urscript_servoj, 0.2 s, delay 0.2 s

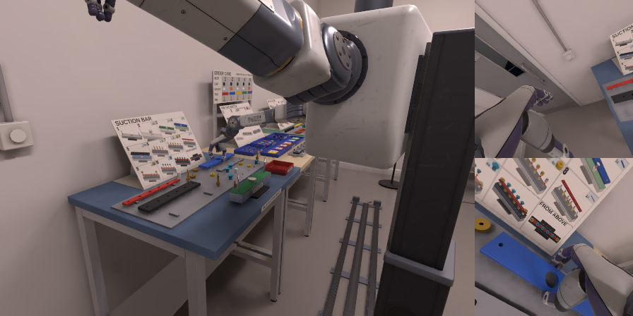R joints 66 22 -68 30 73 -39 -8, 778 -287 882, 0 0 -100, 98 20 0, 44, tips 15 17 124, 23 76 125, 7 76 125, -9 40 59, -21 40 53. L joints 157 73 -101 122 98 -115 70, 354 353 1378, 0 0 -100, -88 -48 0, 96, tips 15 12 123, 21 -106 124, 4 -106 125, -13 -107 122, -28 -104 102. Torso joints 783. Base. Camera -115 624 1257, 62 -74 -28, -77 -64 1
servoj([1.1486, 0.3835, -1.1904, 0.5182, 1.2751, -0.6889, -0.1400]) # right
rq_move(138) # right
set_thumb([0.015, 0.017, 0.124]) # right
set_index([0.023, 0.076, 0.125]) # right
set_middle([0.007, 0.076, 0.125]) # right
set_ring([-0.009, 0.040, 0.059]) # right
set_little([-0.021, 0.040, 0.053]) # right
servoj([2.7470, 1.2732, -1.7671, 2.1321, 1.7122, -2.0086, 1.2261]) # left
rq_move(0) # left
set_thumb([0.015, 0.012, 0.123]) # left
set_index([0.021, -0.106, 0.124]) # left
set_middle([0.004, -0.106, 0.125]) # left
set_ring([-0.013, -0.107, 0.122]) # left
set_little([-0.028, -0.104, 0.102]) # left
set_torso([0.783])
set_base([0.000, 0.000, 0.0000])

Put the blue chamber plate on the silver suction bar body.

servoj([1.1426, 0.6385, -1.3278, 1.0960, 1.0595, -0.7760, 0.3479]) # right
rq_move(177) # right
set_thumb([0.018, 0.048, 0.115]) # right
set_index([0.022, 0.059, 0.121]) # right
set_middle([0.006, 0.059, 0.120]) # right
set_ring([-0.010, 0.042, 0.057]) # right
set_little([-0.021, 0.040, 0.052]) # right
servoj([2.7480, 1.2740, -1.7666, 2.1298, 1.7120, -2.0099, 1.2232]) # left
